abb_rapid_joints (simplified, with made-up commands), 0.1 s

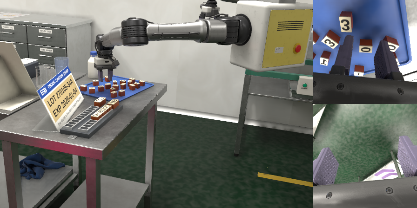R joints 102 27 -89 88 100 -96 62, 561 -108 301, 0 0 -100, 0 -100 0, 94. L joints 88 79 -105 86 91 -73 2, 456 584 83, 0 0 -100, 10 100 0, 35. Torso joints 339. Base. Camera -1077 1242 572, 80 -50 -35, -51 -86 5
T_ROB_R: MoveAbsJ [101.7,27.1,-89.3,88.1,100.2,-96.4,61.6], v10, fine, tool0;
T_ROB_R: g_MoveTo 94.0;
T_ROB_L: MoveAbsJ [87.8,78.6,-104.6,86.5,90.9,-73.4,2.2], v10, fine, tool0;
T_ROB_L: g_MoveTo 35.2;
Set_torso [338.8];
Set_base [0.0,0.0,0.0];

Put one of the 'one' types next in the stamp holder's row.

T_ROB_R: MoveAbsJ [101.8,27.1,-89.2,88.0,100.4,-96.5,61.6], v10, fine, tool0;
T_ROB_L: MoveAbsJ [90.9,70.1,-109.7,80.4,93.4,-71.2,10.0], v400, fine, tool0;
Set_torso [336.6];
Set_base [0.0,-0.1,0.0];
